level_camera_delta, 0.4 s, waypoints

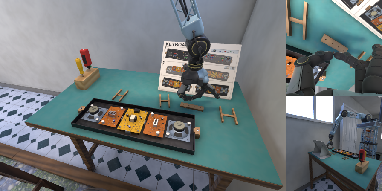R 231 456 569, 10 100 2, 98 -10 16, 2, tips 0 -15 158, 30 117 163, 0 10 160, -30 117 163. Base. Camera 523, -2 60 80, 100 4 0

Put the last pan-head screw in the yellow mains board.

R405470493500489500498t500501499i500500500m500499499r500500500 B500500500
